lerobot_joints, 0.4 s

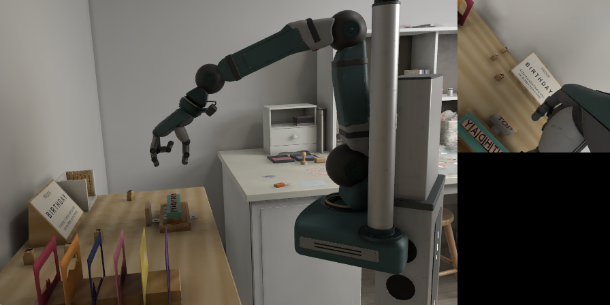R joints -31 -5 117 30 -12, 455 248 984, 9 -9 -99, 76 65 1, 38, tips 15 11 125, 15 83 126, 6 44 74. Torso joints 468. Base. Camera -243 1054 1204, 53 -83 -19, -85 -53 -4
{"j1.pos": -31.2, "j2.pos": -4.7, "j3.pos": 117.2, "j4.pos": 29.5, "j5.pos": -11.6, "grip.pos": 39, "thumb_x.pos": 14.9, "thumb_y.pos": 10.6, "thumb_z.pos": 124.7, "index_x.pos": 14.8, "index_y.pos": 83.5, "index_z.pos": 125.9, "middle_x.pos": 6.3, "middle_y.pos": 43.6, "middle_z.pos": 74.2, "t1.pos": 467.9, "forward.pos": 0.0, "left.pos": 0.0, "turn_left.pos": 0.0}

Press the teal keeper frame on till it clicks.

{"j1.pos": -31.2, "j2.pos": -5.1, "j3.pos": 116.0, "j4.pos": 31.3, "j5.pos": -11.6, "grip.pos": 42, "thumb_x.pos": 14.5, "thumb_y.pos": 8.8, "thumb_z.pos": 124.8, "index_x.pos": 14.9, "index_y.pos": 84.5, "index_z.pos": 125.9, "middle_x.pos": 6.3, "middle_y.pos": 43.6, "middle_z.pos": 74.6, "t1.pos": 468.0, "forward.pos": 0.0, "left.pos": 0.0, "turn_left.pos": 0.0}
